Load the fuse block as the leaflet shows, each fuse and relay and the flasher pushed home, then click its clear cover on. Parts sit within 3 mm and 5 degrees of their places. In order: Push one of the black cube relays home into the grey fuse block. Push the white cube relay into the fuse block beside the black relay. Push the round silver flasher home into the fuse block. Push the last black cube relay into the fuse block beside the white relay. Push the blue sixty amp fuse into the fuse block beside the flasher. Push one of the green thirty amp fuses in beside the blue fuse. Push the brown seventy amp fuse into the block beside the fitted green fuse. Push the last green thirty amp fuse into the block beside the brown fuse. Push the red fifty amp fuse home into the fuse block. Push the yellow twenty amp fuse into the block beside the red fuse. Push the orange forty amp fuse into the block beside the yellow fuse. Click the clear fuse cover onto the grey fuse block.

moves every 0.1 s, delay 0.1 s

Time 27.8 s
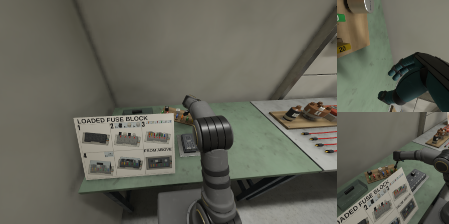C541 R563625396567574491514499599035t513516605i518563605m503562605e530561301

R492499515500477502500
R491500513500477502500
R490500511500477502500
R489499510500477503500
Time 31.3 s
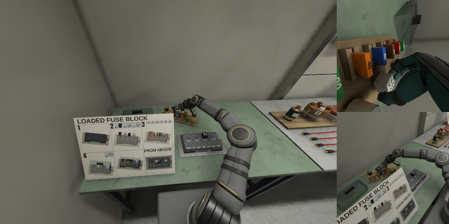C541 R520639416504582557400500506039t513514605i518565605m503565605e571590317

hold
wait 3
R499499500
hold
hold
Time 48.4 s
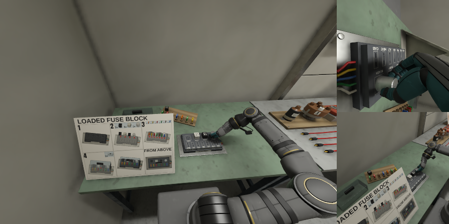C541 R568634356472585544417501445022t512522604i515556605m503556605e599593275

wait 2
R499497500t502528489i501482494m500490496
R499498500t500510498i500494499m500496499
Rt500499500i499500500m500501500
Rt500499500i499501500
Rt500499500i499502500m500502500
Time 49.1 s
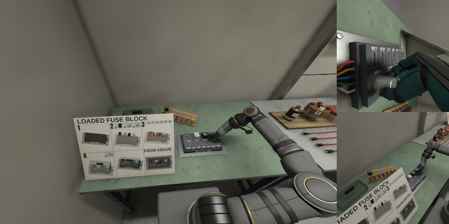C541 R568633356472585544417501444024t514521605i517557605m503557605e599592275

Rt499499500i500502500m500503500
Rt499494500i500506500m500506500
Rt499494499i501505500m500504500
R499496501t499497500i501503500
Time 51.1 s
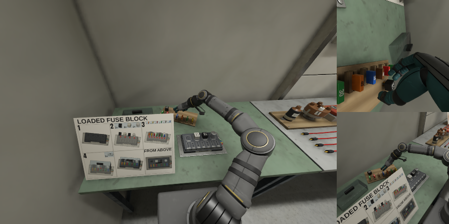C541 R520627403492583555401500484035t513515604i518563605m504563605e576585310

R456505542502512500500
R462507536502511500500
R469508530503508500500
R479508520502506500500
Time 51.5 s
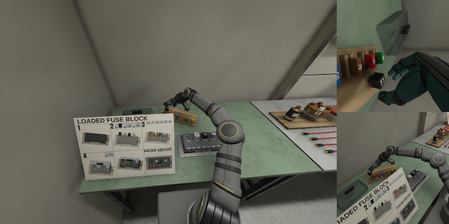C541 R504629418499582557400500498035t513515604i518563605m504563605e559588322

R489505511
hold
hold
hold
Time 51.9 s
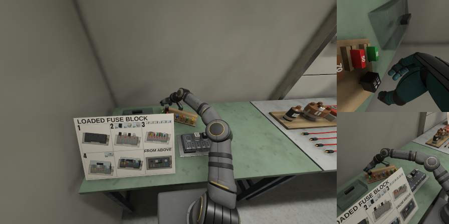C541 R499631424502581559400500504035t513515604i518563605m504563605e553591325

Re503504501
R501500500e506510502
Re508515503
R501500500e508518504
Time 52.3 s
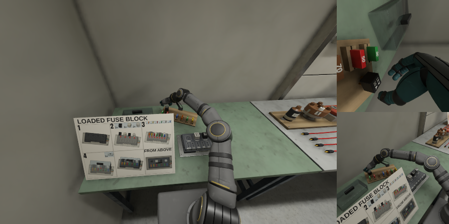C541 R498631424502581559400500504035t513515604i518563605m504563605e553592325

Re507519505
Re506520505
Re505521504
hold
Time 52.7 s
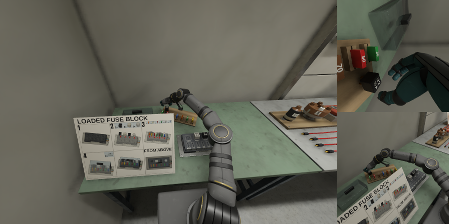C541 R498631424502581559400500504035t513515604i518563605m504563605e556599327

hold
hold
hold
R501508500500501500500t500497500i500503500m500504500
R501516500
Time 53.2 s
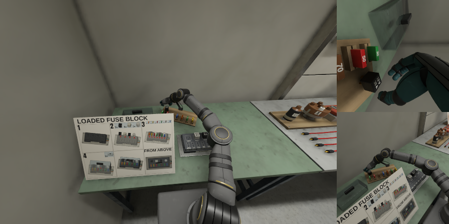C541 R499631424502581559400500504035t513515604i518563605m504563605e557602327

R501522500
R501521500
R501514500
hold
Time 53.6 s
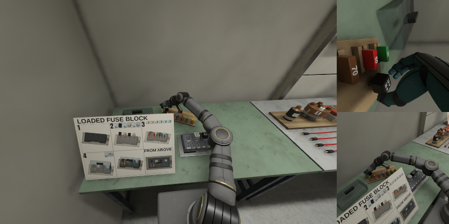C541 R499637424503581559400500504041t513513604i518566605m503567605e558604327

hold
R500500500
hold
Rt500503500i500497500m500497500
Rt500506500i500495500m500495500
Ri500495500m500495500
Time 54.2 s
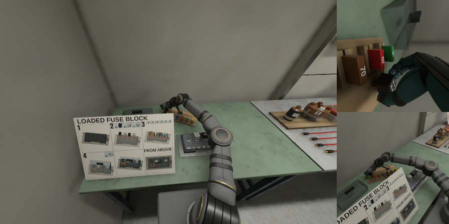C541 R499639424503581559400500505041t513513604i518566605m503566605e558605328

Rt500505500i500495500m500495500
Rt500504500i500495500m500495500
Rt500504500i500495500m500495500
Rt500504500i500495500m500494500
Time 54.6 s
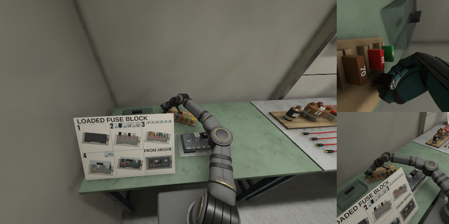C541 R499639424503581559400500505028t513519604i518559605m504560605e558605328

Rt500499500i499500500m500497500
Rt500504499i500498499m500499499
Rt501509498i500495499m500499499
R501499500500501500500t501513497i500493498m500498498
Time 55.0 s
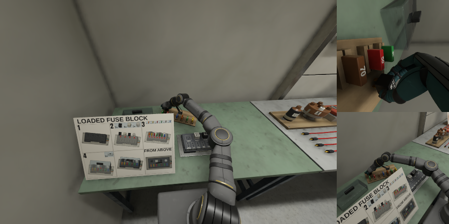C541 R499639424503581559400500505026t513519605i518557605m503557606e558605328

R505493498500505500500m500497498e506497498
R509487497500509500500i499492498m500495499
R515485495500515500500
R520488494500519500500m500496499
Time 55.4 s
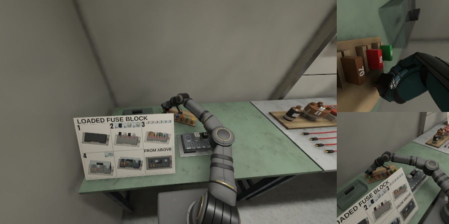C541 R500637423506581558400500510024t513521604i518557605m503557605e560604327

R523492493500522500500
R524494493500522500500
R525496493500523500500
R525497493500523500500
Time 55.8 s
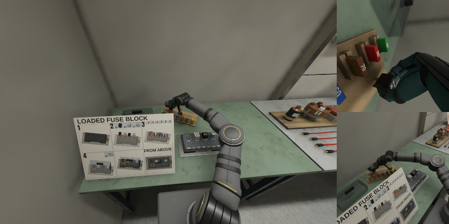C541 R508634421521581555406501534024t513521604i517557605m503557605e565594322

R525497493500523500500e498473486
R524498493500523501500
R524498494500523500500
R524499494500523500500
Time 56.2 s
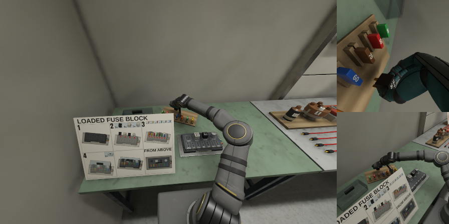C541 R518633418535581547419500559024t513521604i517557605m503557605e565583317

R524499494500523500500
R524500494500524500500
R524502494500524500500
R524503494500523500500e494496500
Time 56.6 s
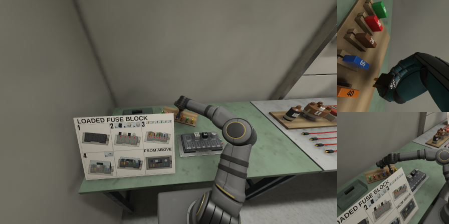C541 R527633416547581535440500580024t513521604i517557605m503557605e561577314

R522507495499520500500
R519510496499517500500
R512509498
R505504499500505500500
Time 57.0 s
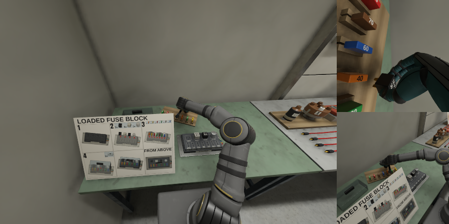C541 R535635413554581522462501593024t513521604i517557605m503557605e559576314

R501501499t499511497i500493498
hold
hold
R500503500
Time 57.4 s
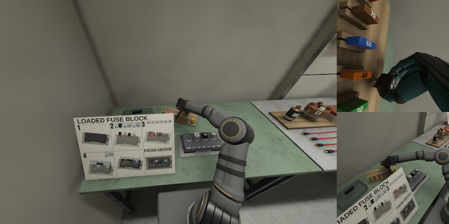C541 R536637413555581519466500594024t512521604i517556605m503557605e559576314

R500506500501500501500
R500508500
R501506500
Rt502511498
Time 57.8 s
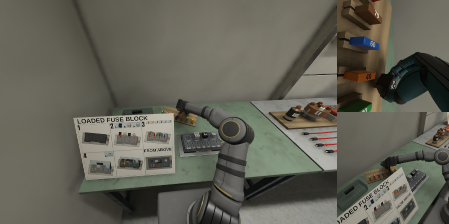C541 R536638413555581520466500594024t511521604i517556605m503557605e559577314

hold
hold
Rt501509498i500495499m500497499
Rt500503500i500498500m500499500
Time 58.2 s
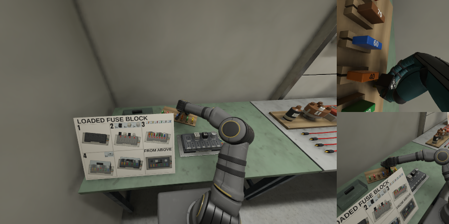C541 R536639413555581520466499594025t512520605i518557605m503557605e559577315

Rt500499500i500501500m500501500
Rt500499500i500501500m500501500
Rt500498500i500502500m500502500
Rt500498500i500502500m500503500
Rt500494500i500506500m500506500
Rt501494500i500507500m500507500
R500500500i500506500
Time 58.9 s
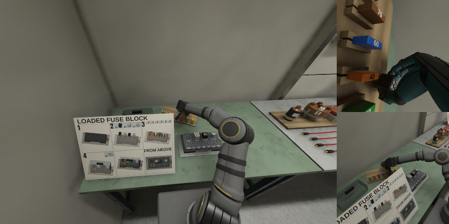C541 R536639413555581520466499594034t512515605i518562605m503562605e559577315

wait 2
Ri500501500
R501498500
R501490500500499500500
R501482500500497500500
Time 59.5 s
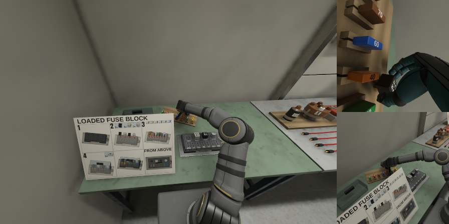C541 R536639413555581520466499594042t513512605i518566605m503566605e559577315

R500480499500490500500
R501484499500484500500
R502489498500479500500
R503492498500478500500e523501488
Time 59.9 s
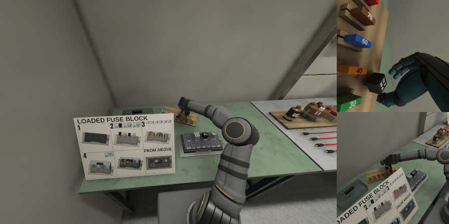C541 R536634413552581525457500590042t513512605i518566605m503566605e561574312

R502494498500477500500e525506490
R502495499500478500500e526511492
R502496499500478500500
R503496499500478500500
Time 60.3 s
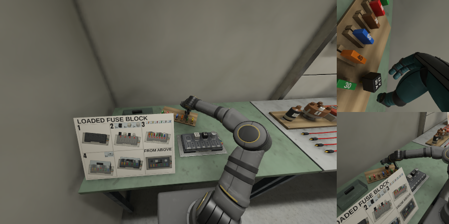C541 R536631413544581539434500575042t513512605i518566605m503566605e569576308

R503496499500477500500
R503496499500477500500
R503496499500477500500
R503497499500477500500
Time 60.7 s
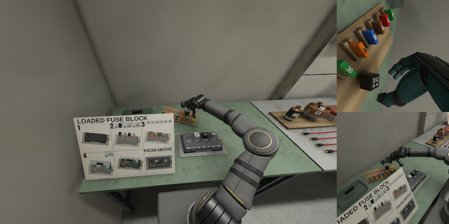C541 R537630413531581549416500554042t513512605i518566605m503566605e578584307

R503498499501477500500
R502499499501477500500
R502499499500477500500
R502499500500478500500
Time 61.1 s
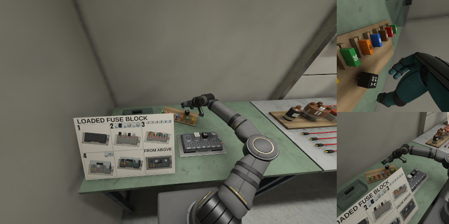C541 R537629412516581556404500528042t513512605i518566605m503566605e584595308

R502499500500478500500
R503500500500478500500
R502501500500477500500
R502502500500477500500
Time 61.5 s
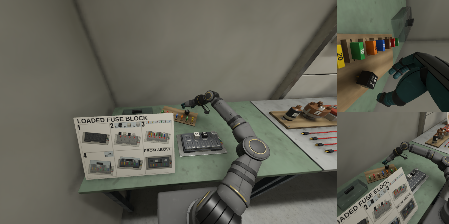C541 R537628412500581559400500500042t513512605i518566605m503566605e583603313

R502504500500478499500
R502506500500480499500
R501506500500487500500
hold
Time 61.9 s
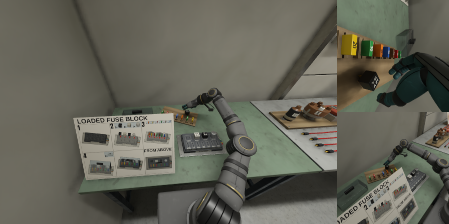C541 R538630412484581556404500473042t513512605i518566605m503566605e576606319

hold
hold
R500508500500498500500
R500516500500497500500
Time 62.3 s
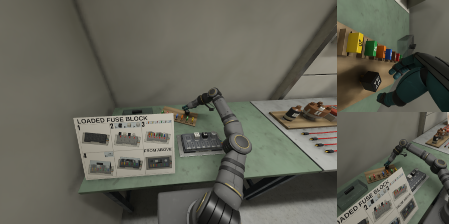C541 R538631412481581556405500468042t513512605i518566605m503566605e574607320

R500522500
R500521500e503513500
R500514500
R500507500
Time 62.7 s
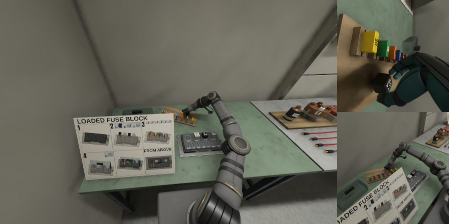C541 R537638412479581555406500465042t513512605i518566605m503566605e574610321

hold
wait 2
Rt500505500i500495500m500495500
hold
Rt500505500i500495500m500495500
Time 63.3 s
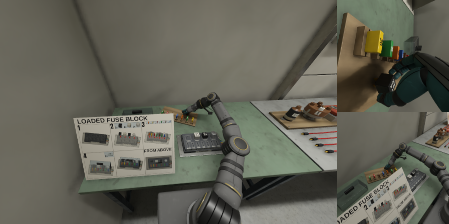C541 R537639412479581555406500465040t513513605i518566605m503565605e574612321

Rt500505500i500495500m500495500
Rt500504500i500495500m500495500
Rt500504500i500495500m500495500
Rt500505500i500495500m500495500
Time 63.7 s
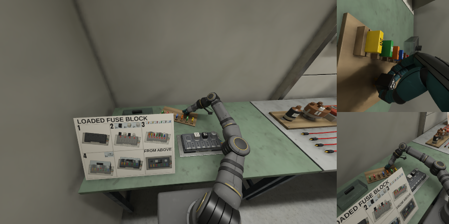C541 R537639412479581555406500465028t513519605i518559605m503559605e574612321

Rt500501500i500499500m500499500
Rt500505499i500497499m500499499
Rt501510497i500495498m500497498
Rt501512497i500493498
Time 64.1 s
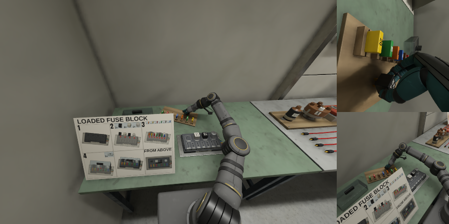C541 R537639412479581555406500465025t513519605i518557605m503557605e574611321

hold
R500495499m501495499
R500487498
R499478491500501500500
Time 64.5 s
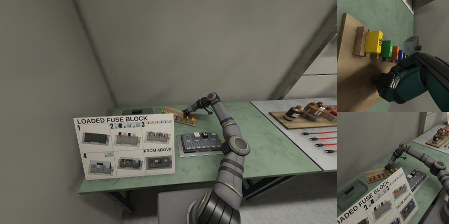C541 R537638412479581555406500465024t513520604i518556605m503557605e574611321

R498472481500502500500
R497471468500504500500
R495474456500506500500e539491463
R494479447500507500500e541494454
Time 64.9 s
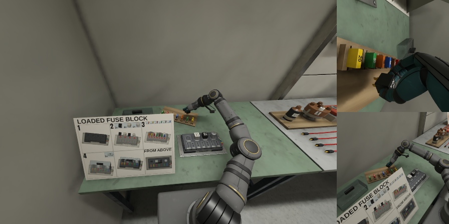C541 R537629404482581556405500469024t513520604i518556605m504557605e581607315

R493484442500507500500
R492489440500507501500
R492493439499508501500
R492496439499508501500
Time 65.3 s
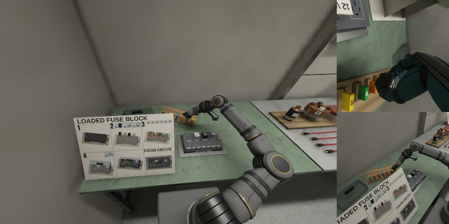C541 R534624384487580558402500478024t513520604i518556605m504557605e594604298

R492499440499508500500
R493502443499507500500e513498449
R493506449499506500500e509501454
R495510460499505501500
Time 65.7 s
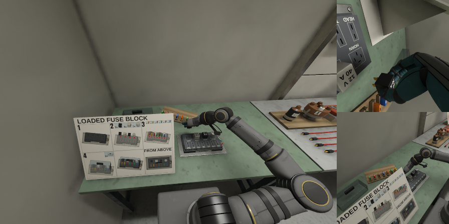C541 R532623363493581559401500488024t513520604i518556605m504557605e601601279

R496515472
R498514484
hold
R500503499500500500500
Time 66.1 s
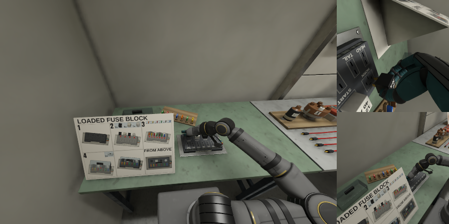C541 R531628353495581559400500492024t513520604i518556605m504557605e603603268

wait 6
R500500501
hold
hold
R500503501501500500500
R500506501502500501500
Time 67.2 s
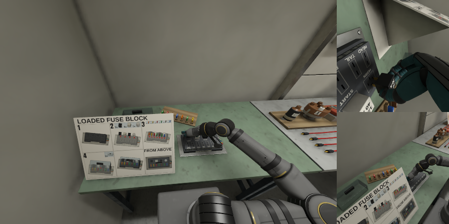C541 R531629353495581559400500492024t513520604i518556605m504557605e603603267

R500508501
R500506501
R500505501
R500505501
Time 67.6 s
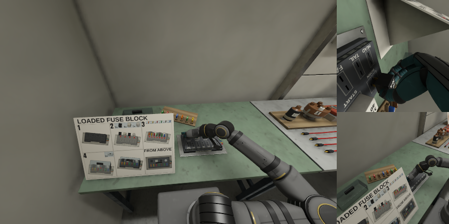C541 R531631353494580560400499492024t513520604i518556605m504557605e603604266

hold
R500502500
hold
hold
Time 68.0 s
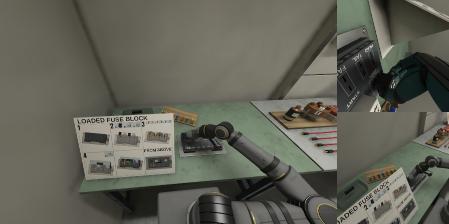C541 R531632353494580560400499492024t513520604i518556605m504557605e603605266

hold
R500502501501500500500t503520494i499487496m500492497
R500503501502500501500t504531487i499480492m500488495
R500505501t505536484i499477491m500487494
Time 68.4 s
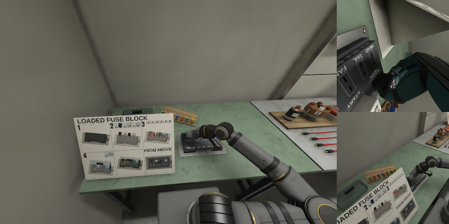C541 R531632353494579561400499492023t513521604i518556605m504556605e603605266

R500507501m500487494
R500509501
R500510501
R501512501
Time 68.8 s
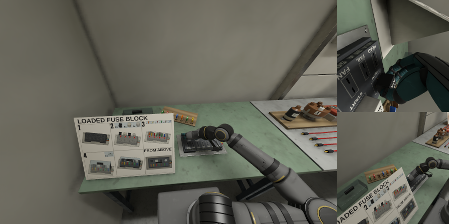C541 R531633354493578562400498492022t512521604i521555605m503556605e603606265

R501513502
hold
R500508501
R500502501
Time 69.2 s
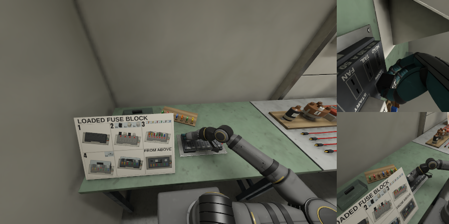C541 R531635354493578563400498493022t511521604i521555605m503556605e603607265

R500497501
R500496501
hold
Rt504536483m501487495
